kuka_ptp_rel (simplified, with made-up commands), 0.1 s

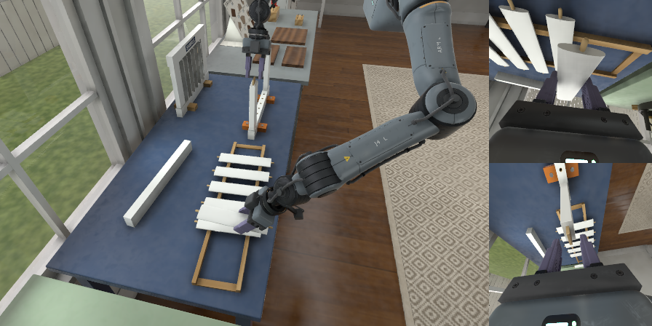R joints 99 3 -113 91 -45 8 94, 446 132 279, 1 37 -93, -100 4 0, 37. L joints -27 57 20 74 -45 -1 49, 383 655 109, 58 -7 -81, 4 100 -5, 47. Torso joints 526. Base. Camera 286 1113 767, 14 -71 -68, -98 -20 0

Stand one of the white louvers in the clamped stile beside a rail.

R: PTP_REL {A1 0.26, A2 1.58, A3 0.94, A4 0.46, A5 0.52, A6 1.93, A7 -1.37}
R: GRIP(70.0)
L: PTP_REL {A1 -2.23, A2 -1.25, A3 2.12, A4 3.69, A5 -0.78, A6 1.14, A7 -0.03}
L: GRIP(36.6)
